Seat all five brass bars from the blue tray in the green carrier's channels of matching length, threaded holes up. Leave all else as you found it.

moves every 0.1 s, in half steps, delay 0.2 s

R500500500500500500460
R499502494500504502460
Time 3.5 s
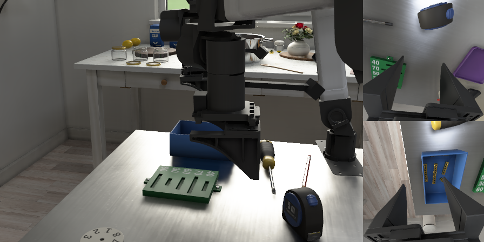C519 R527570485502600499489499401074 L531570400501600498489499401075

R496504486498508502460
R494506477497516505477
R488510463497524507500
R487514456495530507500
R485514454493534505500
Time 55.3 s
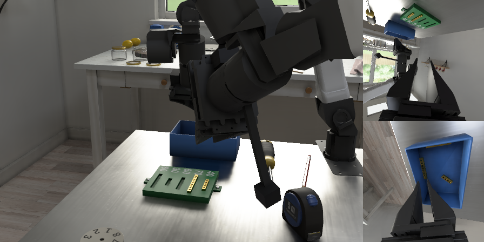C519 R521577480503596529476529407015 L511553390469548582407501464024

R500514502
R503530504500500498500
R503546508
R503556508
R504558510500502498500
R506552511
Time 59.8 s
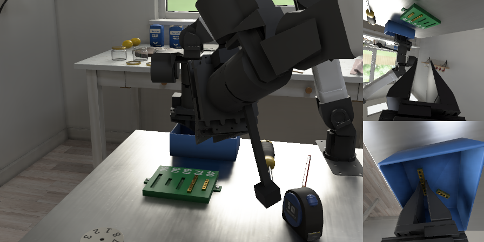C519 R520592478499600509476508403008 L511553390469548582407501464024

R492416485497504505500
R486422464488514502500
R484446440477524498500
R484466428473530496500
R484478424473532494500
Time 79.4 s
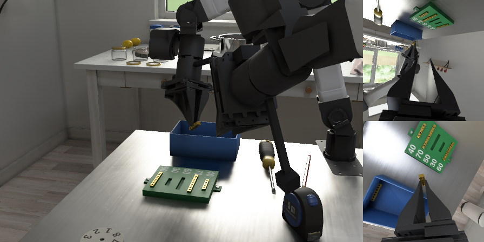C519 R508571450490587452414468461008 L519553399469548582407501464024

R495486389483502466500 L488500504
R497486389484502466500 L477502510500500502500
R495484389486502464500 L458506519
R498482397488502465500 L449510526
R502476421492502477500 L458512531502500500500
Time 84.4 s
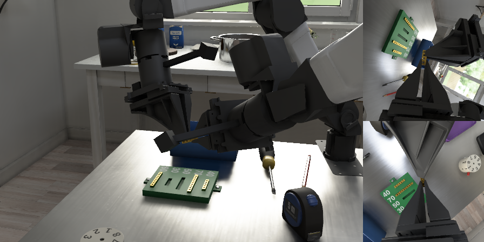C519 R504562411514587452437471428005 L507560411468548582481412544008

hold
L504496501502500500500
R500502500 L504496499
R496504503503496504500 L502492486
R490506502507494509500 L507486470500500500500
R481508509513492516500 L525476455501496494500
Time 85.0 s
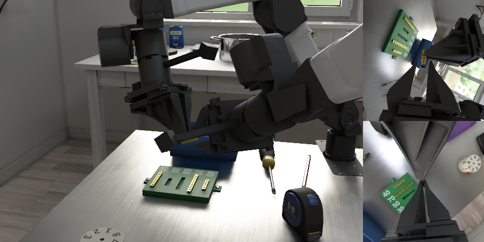C519 R504563412514587453439470427005 L508560410468547582481412543024

R476512512516488522500 L542470447504492485500
R472514515520486525500 L549478450508486476500
R470512513521486527500 L551488464511484470500
R474506512518488523500 L542496481513482466500
R479504509514484522500 L529494489512480464500
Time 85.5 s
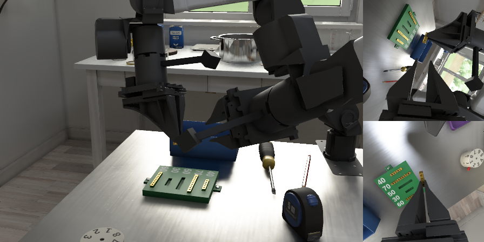C519 R499565414502594465449471419005 L516554401468547582467413537024

R487498506510462523500 L515496494512480464500
R492496501506434527500 L508494497513480466500
R494494499503412532500 L504494501515480465500
R498500500505402532500 L500496502515478465500
R498502502507398531500 L496498503513478466500
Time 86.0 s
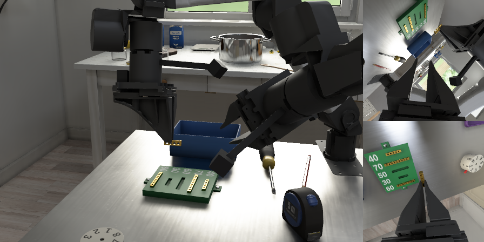C519 R496565416494595471499470404005 L520554399468548582436425519024

R500504500507396529500 L496500501513480466500
R500502500507396529500 L496500501512480464500
R500502500507398529500 L498500500512480464500
R500500500506412527500 L498498502513480466500
R502500502506428523500 L498498502513480466500
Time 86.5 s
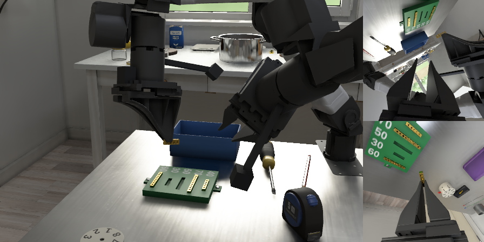C519 R496565416495596471570482431005 L519554399468548582418443501024

R500508510507452519500 L496498501513480466500
R495520521511470517500 L496498501514480463500
R493536530515480518500 L498498500514480463500
R491548534520480521500 L498498500513480466500
R493558533520482521500 L498498500513480466500
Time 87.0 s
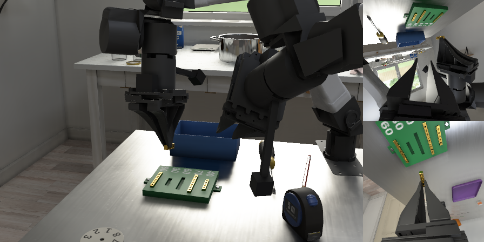C519 R495570419492597476592499462005 L519554399468548582407469482024

R495562529519484517500 L498498500513480466500
R497556519512490510500 L496500501511482468500
R497544509507494503500 L498500500510486474500
R498526502 L498500502507490481500
R500516498 L498498502504492487500
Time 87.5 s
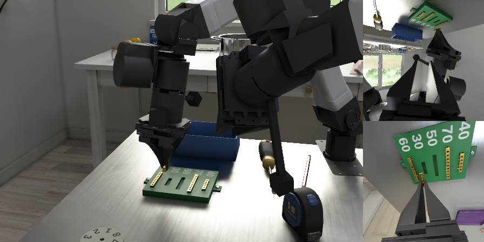C519 R494584425484598487595512472005 L519554399468548582406498465024

hold
R502510502
hold
hold
R502508500498500500500
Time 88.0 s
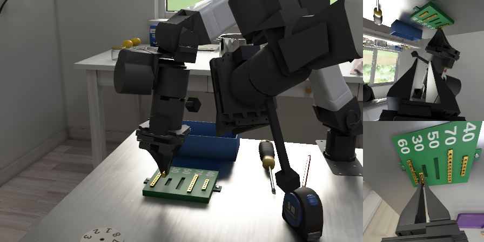C519 R494585425483598487595513473005 L519553400468548582407501463024

R504512497496500503500
R506518497498500500500
R504516501
R504506497
R502502498498500502500
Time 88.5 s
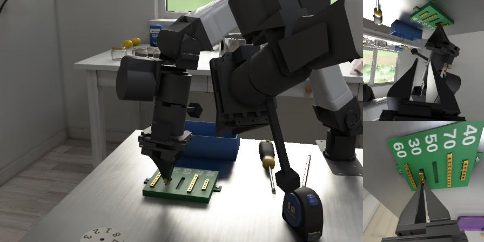C519 R495588425484598486595512472005 L519553400468548582407501463024

R508504497
R512504496
R517504495
R518506497
R512508502
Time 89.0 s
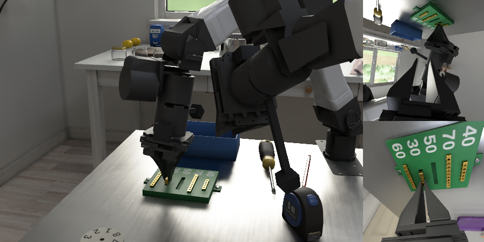C519 R496588425481597485595514472005 L519553400468548582407501463024

R507512507501502494500
R505510507
R505510507
R506508511499500492500
R507506517498500490500
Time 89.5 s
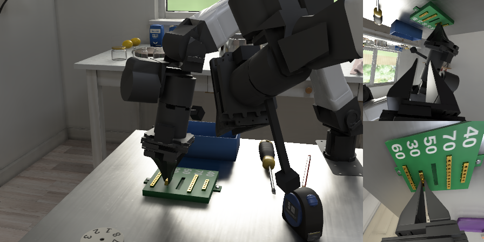C519 R495589425481597485595514472005 L519553400468548582407501463024

R508506523500500488500
R510506523504500487500
R509508521512500486500
R509510517518500485500
R506514513523500482500
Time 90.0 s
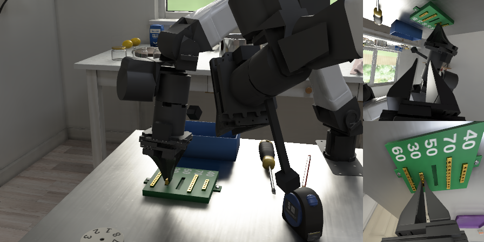C519 R495589426487598483596509473005 L519553400468548582407501463024

R504516514525502482500
R504518510524502486500
R503518506521502491500
R501518504
R500518500
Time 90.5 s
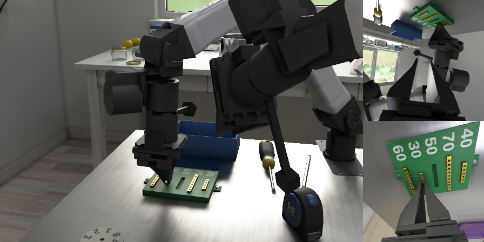C519 R496590426496600498596503474005 L519553400468548582407501463024

hold
hold
R498512500502500500514
R498508498
hold
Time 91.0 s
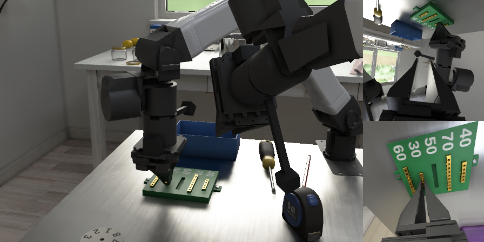C519 R494590425494600499596505474019 L519553400468548582407501463024

R506508497
R504494497500500498500
R504474497
R504446497498500500500
R507424503496500501496
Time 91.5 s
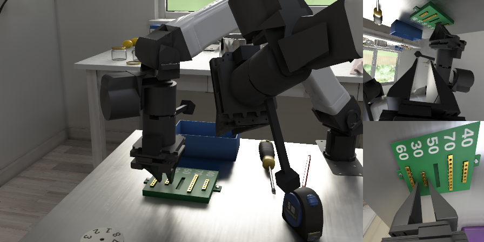C519 R495587426496600500596504474019 L519553400468548582407501463024

R522424523493500495500
R540438548492498489500
R552464573490498487500
R560486584488498486500
R566498585486500486500
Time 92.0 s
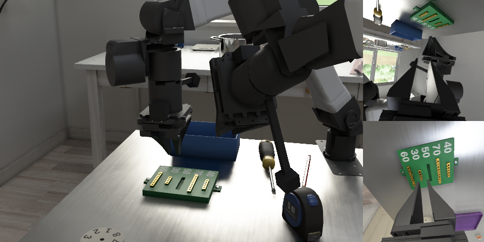C519 R502575436502600495597496474015 L519553400468548582407501463024

R566502583484500486500
R568504582482498489500
R567504580482498491500
R567502580481500493500
R563502577481502495500
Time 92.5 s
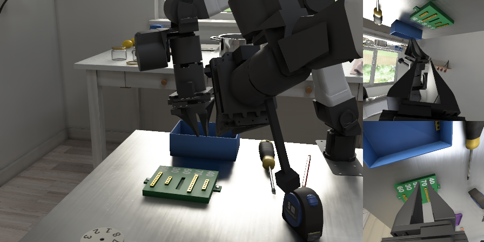C519 R516576454513598484596484476015 L519553400468548582407501463024

R556502570481502495500
R548502557483500497500
R535500541488500498500
R522500525492500499500
R512500512
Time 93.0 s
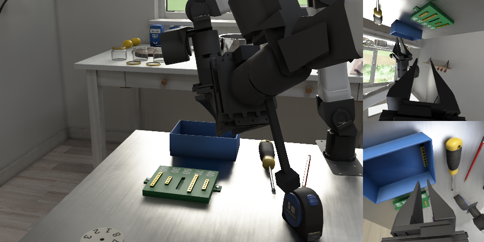C519 R528576470516594471595477478015 L519553400468548582407501463024

hold
hold
R504498499
R504500499498502500500
R503512495498502498500
R501528494497502496500
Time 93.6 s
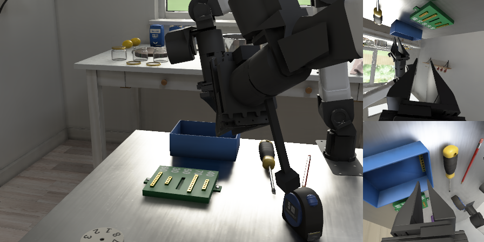C519 R529577471516594470595477478015 L519553400468548582407501463024

R503546493497504494500
R507558493
R511560490499502494500
R513554490499502496500
R511544492
